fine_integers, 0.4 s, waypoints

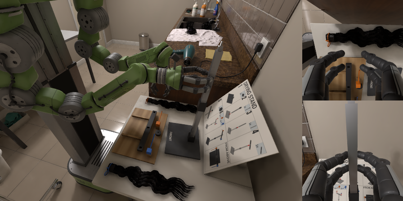R 649 -11 377, 100 8 1, 8 -100 0, 13, tips 18 -14 146, 18 15 146, -18 15 146, -18 -14 145. L 439 194 128, 0 0 -100, 100 0 0, 36, tips 18 26 147, 18 -26 147, -18 -26 147, -18 26 147. Base. Camera 574 -477 650, -21 73 -65, 96 28 0
64885,-1097,37712,-21665,-888,-21931,1275,1838,-1375,14556,1842,1500,14588,-1842,1503,14553,-1842,-1384,14549,43928,19388,12795,-22204,-22203,-13,3603,1842,2628,14678,1842,-2575,14687,-1842,-2575,14687,-1842,2577,14686,0,0,0

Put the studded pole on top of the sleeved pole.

64879,-1136,37336,-21667,-889,-21935,0,1788,-475,14156,1842,99,13937,-1842,151,13952,-1842,-85,13949,43912,19393,12802,-22203,-22202,-14,3344,1842,2428,14678,1842,-2475,14687,-1842,-2475,14687,-1842,2477,14686,5,5,0
